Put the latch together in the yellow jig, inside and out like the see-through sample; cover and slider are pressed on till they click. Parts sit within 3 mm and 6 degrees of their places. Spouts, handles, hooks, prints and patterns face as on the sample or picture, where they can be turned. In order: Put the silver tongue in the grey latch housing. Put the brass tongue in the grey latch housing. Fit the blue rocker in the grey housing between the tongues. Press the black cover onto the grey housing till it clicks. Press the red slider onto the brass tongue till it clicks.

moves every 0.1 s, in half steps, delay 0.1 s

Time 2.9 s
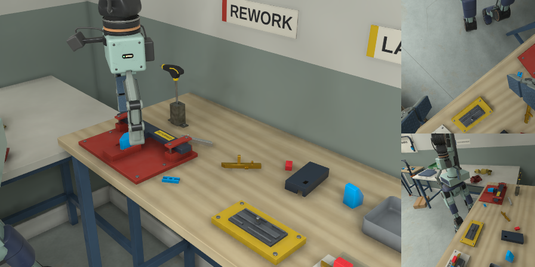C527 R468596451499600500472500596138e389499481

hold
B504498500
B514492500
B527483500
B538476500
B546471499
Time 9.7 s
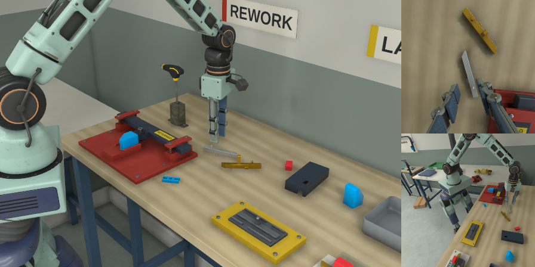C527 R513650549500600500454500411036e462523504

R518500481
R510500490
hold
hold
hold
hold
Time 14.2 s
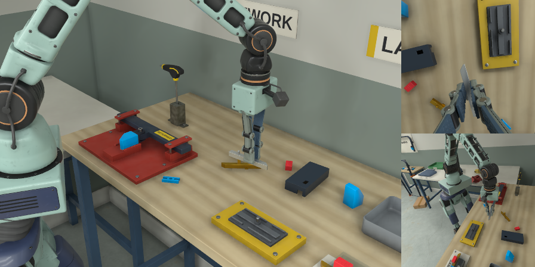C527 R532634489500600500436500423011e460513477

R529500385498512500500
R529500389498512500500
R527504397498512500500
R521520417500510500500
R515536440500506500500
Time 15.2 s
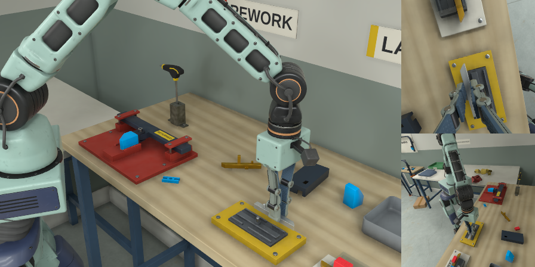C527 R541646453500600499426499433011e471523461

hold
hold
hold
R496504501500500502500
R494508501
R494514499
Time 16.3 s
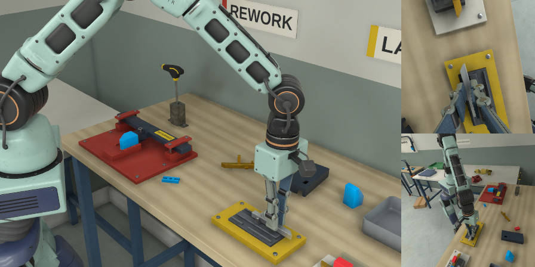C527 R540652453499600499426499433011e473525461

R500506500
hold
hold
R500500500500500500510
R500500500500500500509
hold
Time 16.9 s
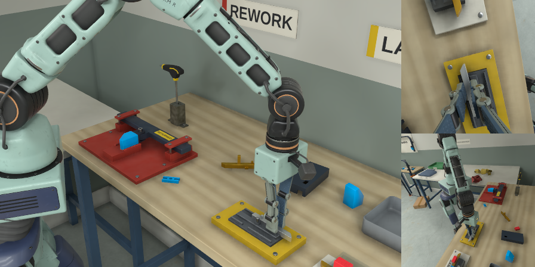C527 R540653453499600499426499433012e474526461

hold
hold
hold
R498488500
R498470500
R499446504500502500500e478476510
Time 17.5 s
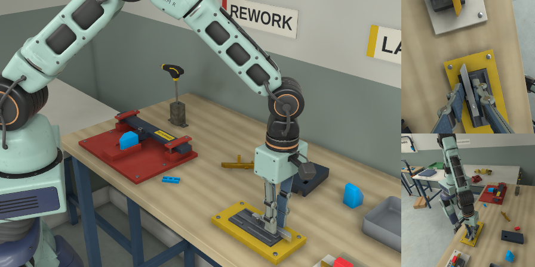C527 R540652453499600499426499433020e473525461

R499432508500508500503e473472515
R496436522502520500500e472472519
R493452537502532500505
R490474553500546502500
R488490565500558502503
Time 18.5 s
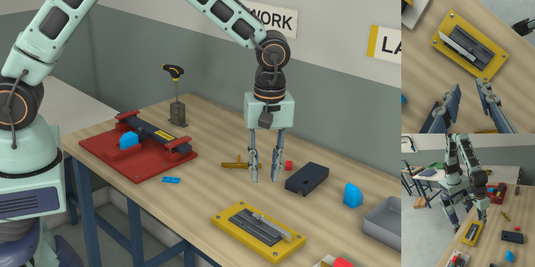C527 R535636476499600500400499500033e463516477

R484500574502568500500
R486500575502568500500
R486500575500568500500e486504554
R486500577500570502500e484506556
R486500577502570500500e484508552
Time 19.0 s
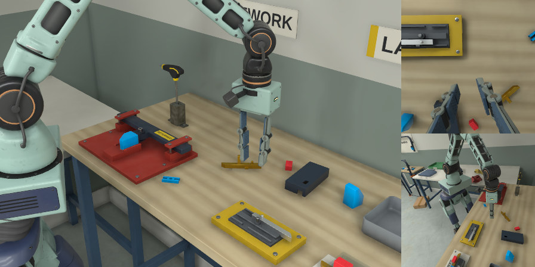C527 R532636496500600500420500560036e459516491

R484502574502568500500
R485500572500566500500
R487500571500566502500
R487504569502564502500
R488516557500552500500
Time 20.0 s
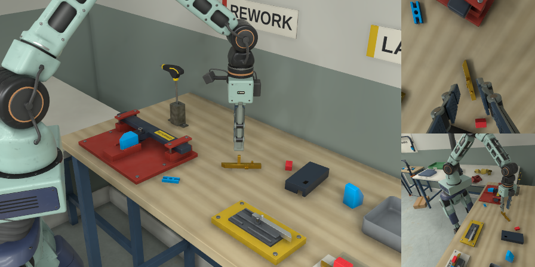C527 R526644527500600500505500600036e456523512

R500508500
hold
hold
hold
R501508496
R501518496
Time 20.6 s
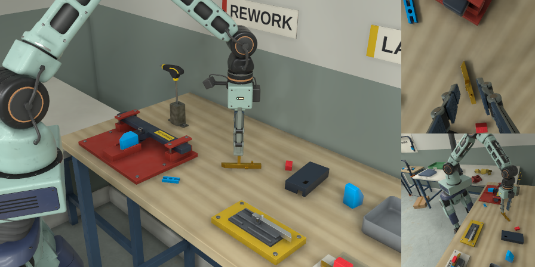C527 R526647527500600500506500600036e456525513

R501532496
R498540498
R500540500
R500532502
R500522500
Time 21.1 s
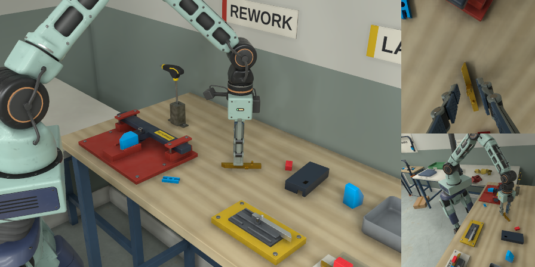C527 R526655526499600499505501600036e460528514

R500510500
R500504500
hold
R500500500500500498464
hold
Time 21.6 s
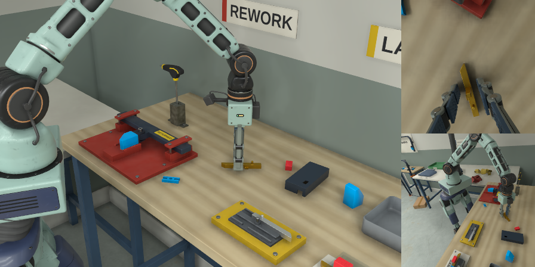C527 R526658526500600500506500600036e461530515

R500500500
hold
hold
hold
hold
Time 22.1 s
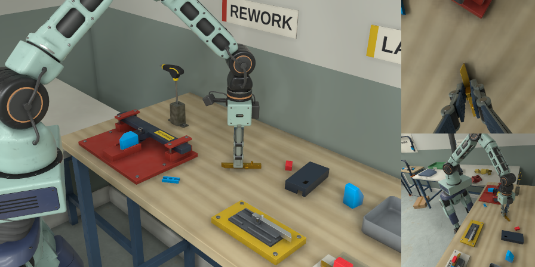C527 R526658526501600500506500600012e461530515

hold
R500488500
R498470498
R499442492500502500500
R499422482500508500500
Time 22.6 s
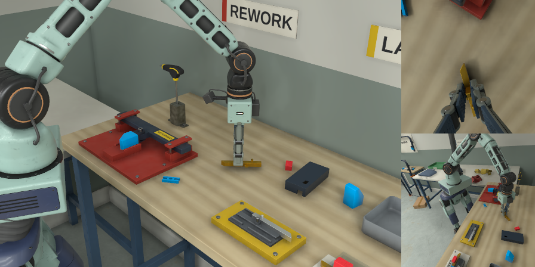C527 R526656526500600500505500600011e460528514

R498414457500516502500e466456473
R494422434500522502500e469458468
R494446411500530502500e478464463
R495466393500536500500e489472461
R494486387500540500500
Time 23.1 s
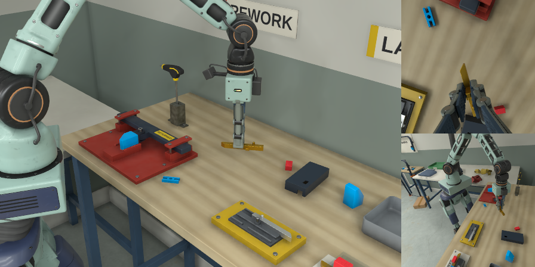C527 R525636512500600500522500597011e452517506

R495496385500540500500
R495500383498540502500
R495500385498540502500
R493504393498538500500
R494512401500534500500
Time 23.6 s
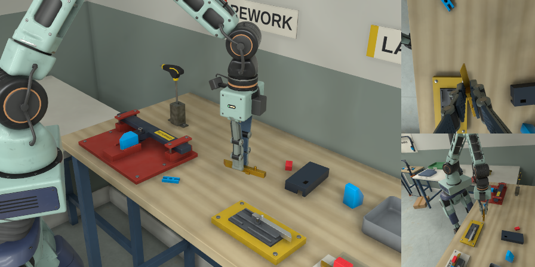C527 R523634481500600500557500582011e453513496

R496528422500528500500
R498546443498520500500
R500552469498512500500
R499548486
R499534494
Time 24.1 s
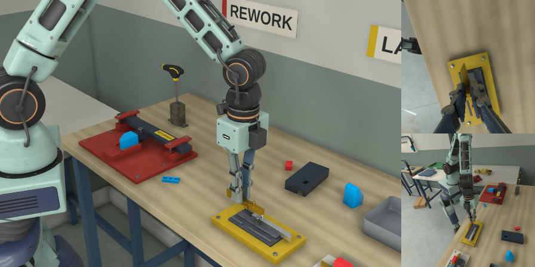C527 R522643463499600500574500567011e461517491

R500518500e511512508
R500506502e504508509
R500502502e501502504
hold
hold
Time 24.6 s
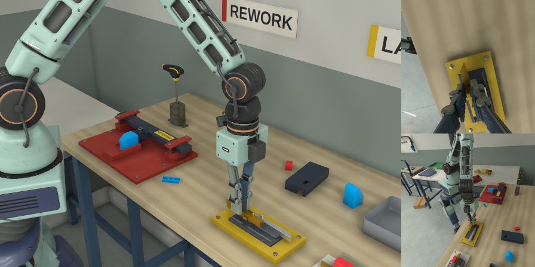C527 R522649462500600500574501567011e464520492

R500502498
R501504496498500500500
R503510496
R500512498
R500514500
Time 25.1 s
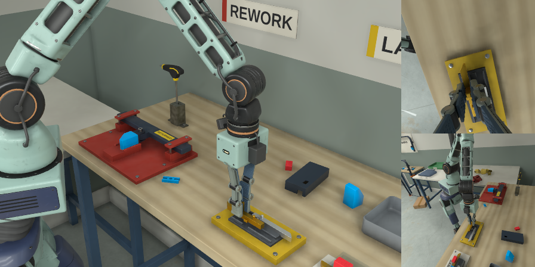C527 R522650462500600499574501567011e464520492

R500512500
R500510500
R500506500
R500504500
hold
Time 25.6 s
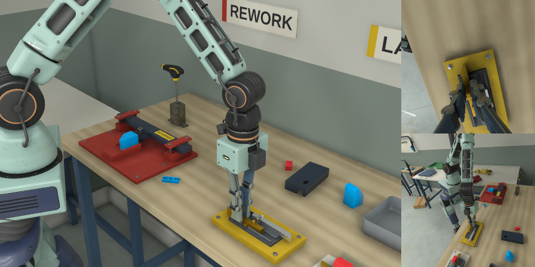C527 R522653461500600499574501567011e466522492

hold
hold
R500500500500500500510
R500500500500500500509
hold
hold
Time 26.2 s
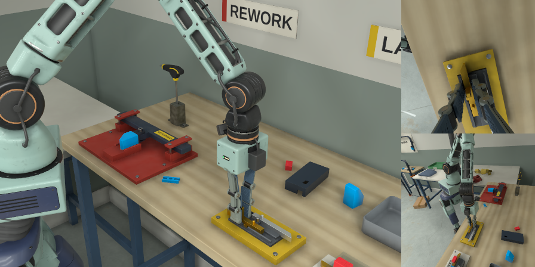C527 R522653461500600499574501567021e466522492

hold
hold
R500488500
R498472502
R497448504
R492434509500498500504
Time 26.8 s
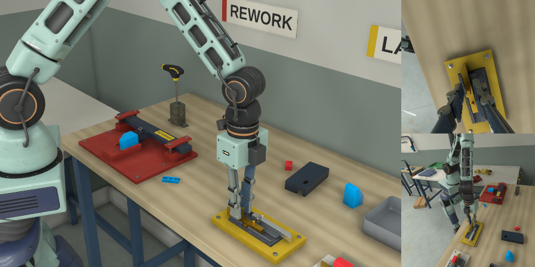C527 R522649462500600499574501567021e465520492

R480436523500492500500
R464450540500484502511
R451472558500478502500
R440490574500472500510
R432500583502468500500
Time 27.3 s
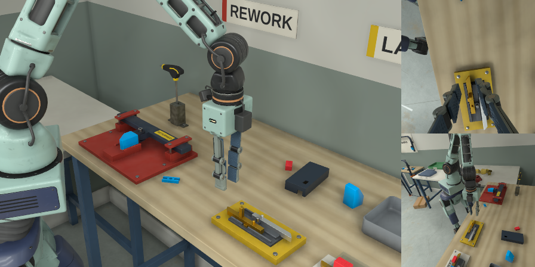C527 R513636472500600499565501576034e450510493

R424500590502466502500
R424500592500466502500
R426502590500466500500
R427504586502468500500
R433508577502472502500
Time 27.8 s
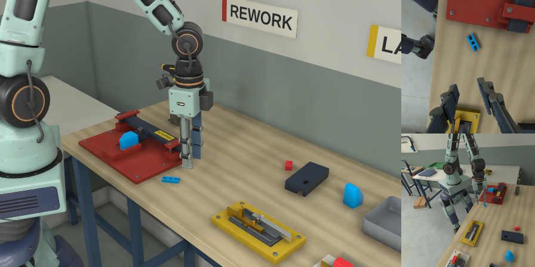C527 R493636496501600499537501593040e433503493

R445526567502474502500
R458542553502480502500
R476550530502490502500
R489548514502494500500e522520537
R495536505e518516526
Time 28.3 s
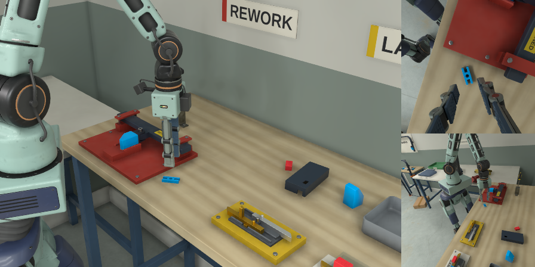C527 R482646510500600500520500598040e431504497

R498518502e512508510
Re508502501
R502502500
hold
R500500500
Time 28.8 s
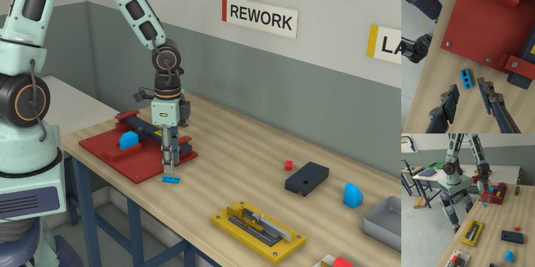C527 R482650510500600500519500598040e434506501

hold
R499508496
R499516494
R501528496
R500534500
R500534500
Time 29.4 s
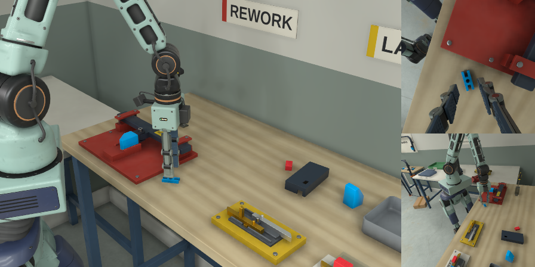C527 R481653509500600500519500598040e436507502

R500526500
R500516500
R500508500
R500504500
hold
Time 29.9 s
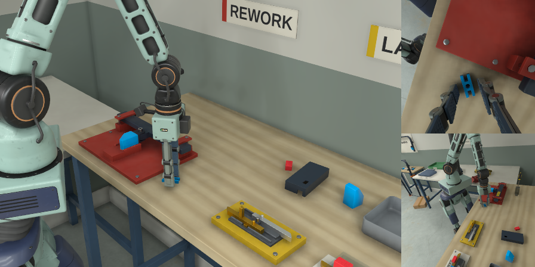C527 R481659509500600500519500598040e442511505

hold
R500500500500500500460
hold
hold
hold
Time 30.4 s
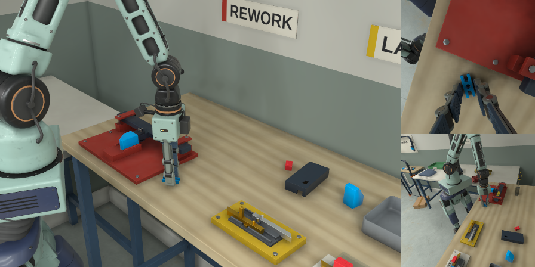C527 R481659509500600500519500598020e442511505

hold
hold
hold
hold
R500488500
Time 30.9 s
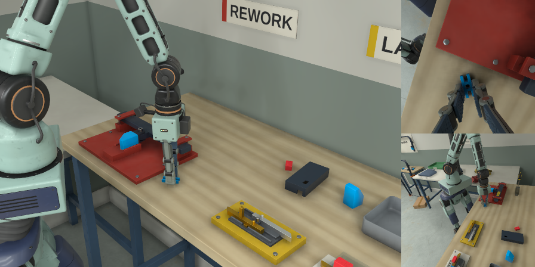C527 R481659509500600500519500598017e442511505

R500472498
R503448494500496500500
R512428488500492500500
R527418473498486500500
R541424455498478502500
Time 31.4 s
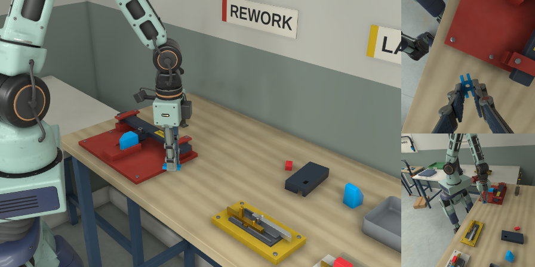C527 R483646508500600501515499599017e434505499

R558444439500470502500
R570466428500464500500
R576486420498460500500
R576498418498458500500
R578502419498458500500
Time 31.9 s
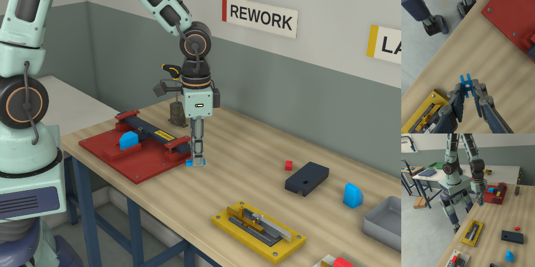C527 R500636490499600500483499599017e437503489

R580500419498456498500
R578498419498456498500
R576500420498458498500e559528480
R571502426498462500500
R563506434498466500500
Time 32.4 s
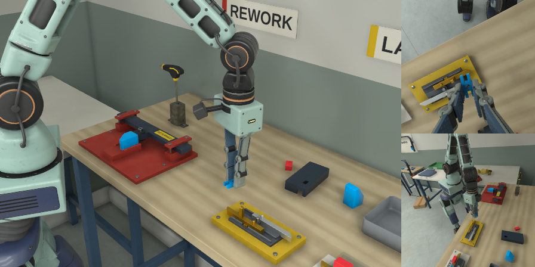C527 R521636468498600500446499584017e453510484

R548518448500472498500
R535532464500480498500
R520540481498490498500
R509542494
R500530498
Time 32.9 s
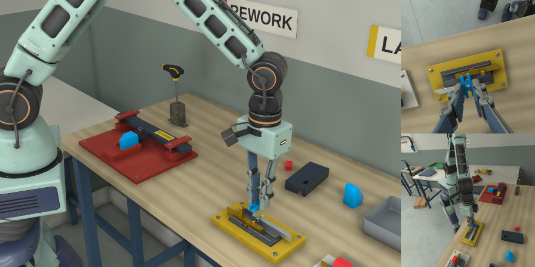C527 R531643457498600499431499573017e466518479

R500518500
hold
hold
hold
R500502502
R502506502
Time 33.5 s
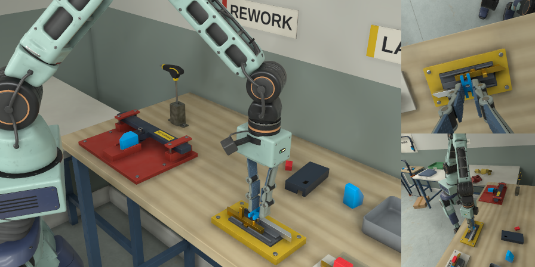C527 R531647457499600499431500573017e468520479

R502512502
R500514500
R500514500
R500514500
R500512500
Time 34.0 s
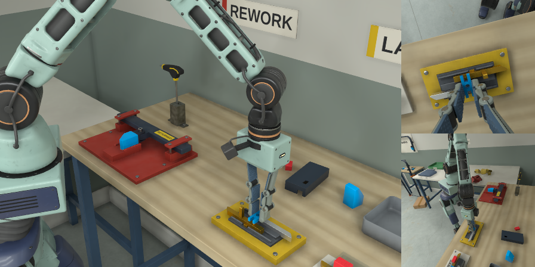C527 R532650458499600499431500573017e469521479

R500510500
hold
R500502500
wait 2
R500500500502500500510
R500500500502500500509
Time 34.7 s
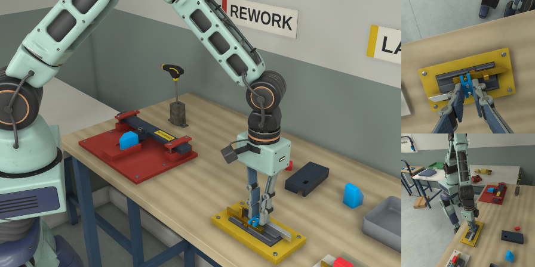C527 R532652458499600499431500573017e470522478

R500500498500500500500
R500500500
hold
hold
R500488500
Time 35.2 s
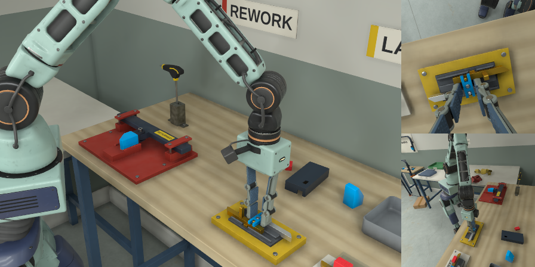C527 R532652458499600500431499573027e470522478

R500474500500500500503
R503454505
R508440512500500500515
R521442528500498500500
R534456547500496500528
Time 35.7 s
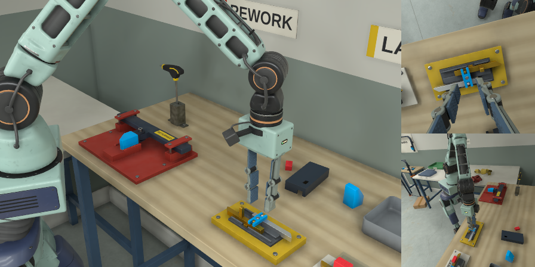C527 R533641459499600500431500573041e466518479

R547476564500496500500e512518533
R559492578500496500536
R564500585500496500500
R567500590500494498500
R569500590500494498500
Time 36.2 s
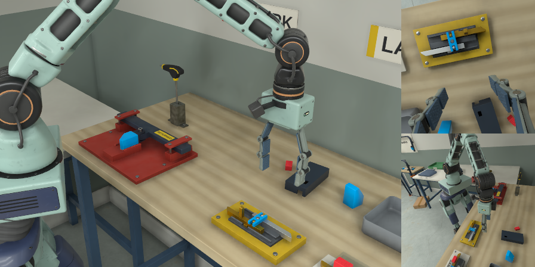C527 R548636479499600499429500570084e470524487

R567502590502494498500
R562506583502496498500
R559510576500496498500
R549526564500496498500
R536544547
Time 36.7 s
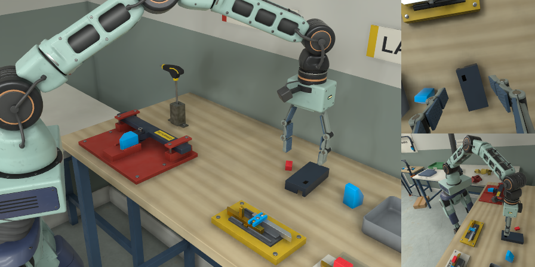C527 R565638501499600499425500567084e481539494

R521550528502498498500
R512546514
R505532505
R502518500
hold
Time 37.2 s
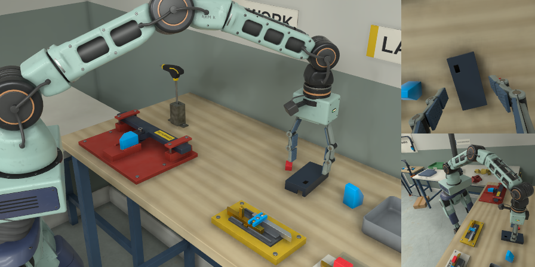C527 R569649507500600500425500566084e486551497

hold
R500500500
hold
R500502500
R500508500
R500514500
R500524500
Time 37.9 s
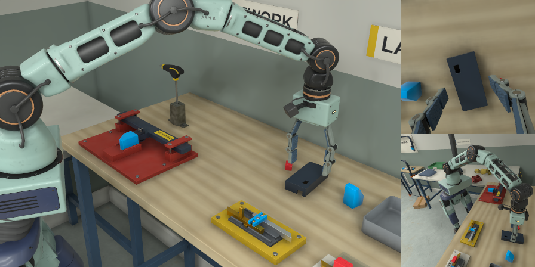C527 R569650507500600500425500566084e486551497

R500530500
R500530500
R500524500
R500516500
R500510500
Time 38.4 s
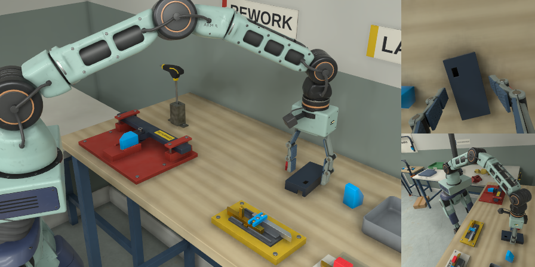C527 R569657507500600500425500566084e488555497

hold
hold
R500498500500500500460
R500498500500500500460
R500500500500500500460
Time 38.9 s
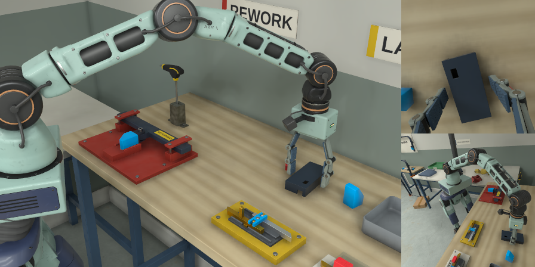C527 R569658507500600500425500566083e488555497

R500500500500500500460
R500500500500500500460
R500500500500500500490
R500500500500500500490
R500500500500500500490
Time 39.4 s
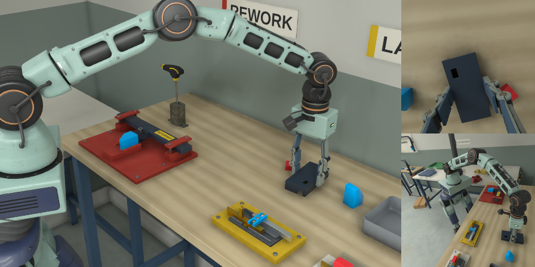C527 R569658507500600500425500566057e488555497

hold
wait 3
R500486500
R500468500500502500500
R495438493500506500500
R488418486500514500500e477452502
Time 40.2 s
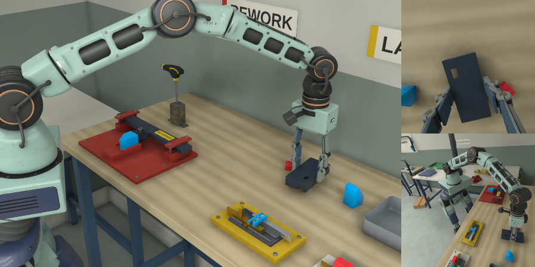C527 R569654506500600500425500567057e487553497

R477410471500530500500
R463424457500544502500
R454446441500556502500
R449474434500564502500
R448492429500568502500
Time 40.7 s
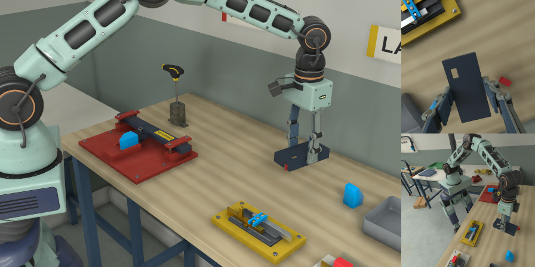C527 R560635495501600500456500590057e478536496

R446498429500568502500
R446500427500570502500
R446500427500570502500e472470499
R446500427500570502500e475474502
R446500429500568502500
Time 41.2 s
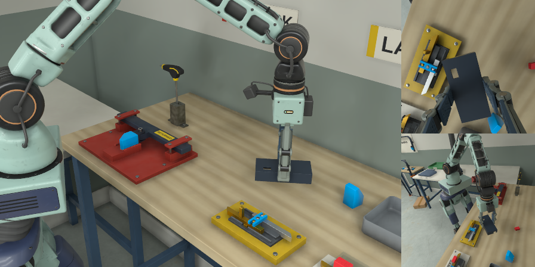C527 R545634476500600500520500598057e469525494

R448502431498566502500
R451506436498562502500
R460520450500550500500
R470536462500538500500
R482548474498524502500
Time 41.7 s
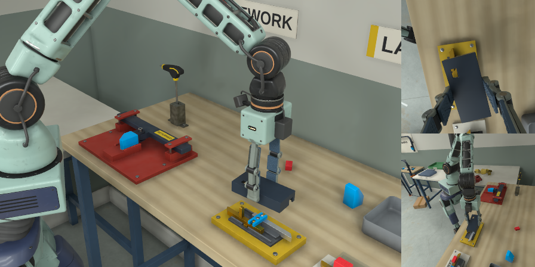C527 R532637460500600500569500573057e465520492

R492550488498512502500
R498538498
R500522500
R500508500
hold
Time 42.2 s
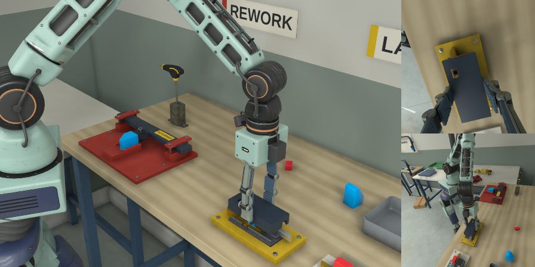C527 R531647457499600499574501567057e469524492

hold
hold
R500502498500500498500
R501508496
R500514498
R500518500
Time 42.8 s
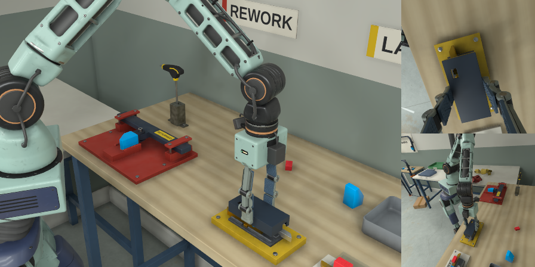C527 R531648457500600499574501567057e469524492

R500516502
R500516500
R500512500
R500510500
hold
